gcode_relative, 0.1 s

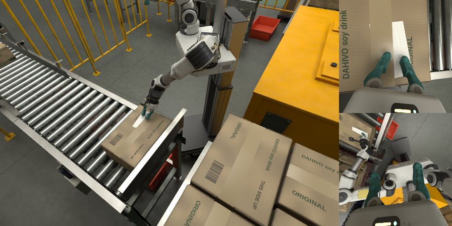R 338 51 1523, 0 0 -100, 0 -100 0, 72. L 443 326 1031, 51 30 -80, 50 -87 0, 20. Camera 397 994 1836, -9 -63 -77, -98 19 -5

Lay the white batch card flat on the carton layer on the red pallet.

T2 G91 G1 X8.7 Y10.9 Z3.2 A0.0 B0.0 C0.0 S20.2
